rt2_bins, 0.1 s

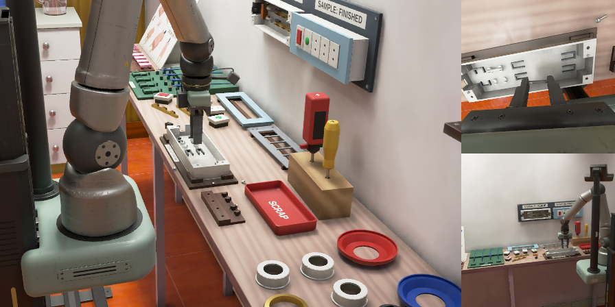R 299 242 76, 0 -1 -100, -8 -100 1, 31. Base. Camera -50 -1048 619, 29 87 -40, 95 -31 3

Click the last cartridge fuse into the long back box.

0 127 147 124 128 127 133 212 128 128 128
